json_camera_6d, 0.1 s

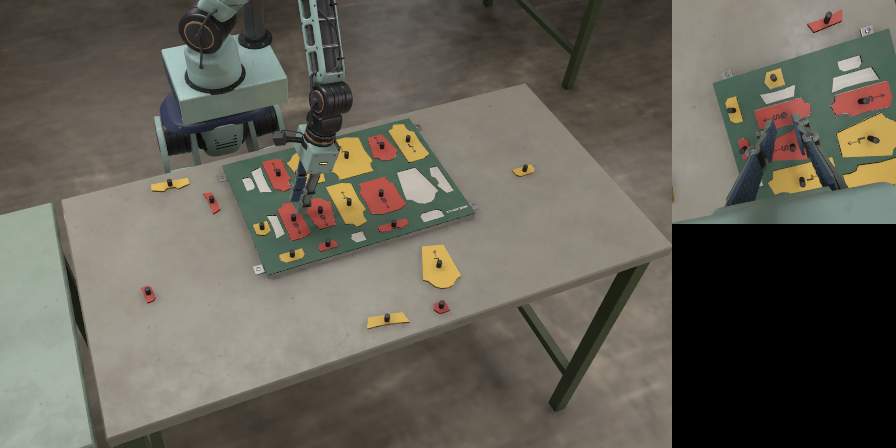R -82 -54 1575, -26 70 67, -35 -71 61, 30. Base. Camera 1222, 2 -66 -76
{"arm": {"position": [-0.082, -0.054, 1.575], "rotation": [-0.900, 0.082, -0.429, -0.353, -0.713, 0.605], "gripper": 0.030}, "base": [0.000, 0.000, 0.000]}

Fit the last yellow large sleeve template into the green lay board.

{"arm": {"position": [-0.082, -0.054, 1.575], "rotation": [-0.900, 0.081, -0.429, -0.353, -0.713, 0.605], "gripper": 0.030}, "base": [0.000, 0.019, 0.000]}
